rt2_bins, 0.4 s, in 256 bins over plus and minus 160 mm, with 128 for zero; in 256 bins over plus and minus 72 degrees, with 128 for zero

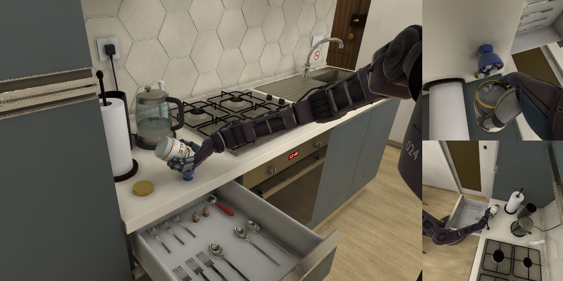R 550 -387 983, 99 -3 16, 12 78 -62, 63, tips 15 3 104, 18 77 105, 3 79 105, -11 77 102, -23 70 91. Camera 380 349 1422, 7 -88 -47, -100 -8 0

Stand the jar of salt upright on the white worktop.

0 127 128 128 129 126 128 104 128 128 128 128 128 128 128 128 128 128 128 128 128 128 128
